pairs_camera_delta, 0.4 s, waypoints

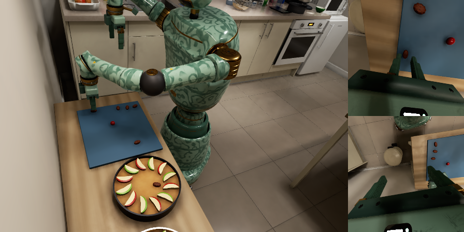R -265 -345 1008, -14 75 65, 50 62 -60, 110. L -363 -49 984, -13 75 65, 38 64 -67, 26. Base. Camera 704, 14 -75 -65

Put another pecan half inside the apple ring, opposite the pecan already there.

R: position x=+0 y=+0 z=+0 | L: position x=-3 y=+14 z=+14 rotation rx=+0.5 ry=-2.7 rz=-2.1 grip=-3
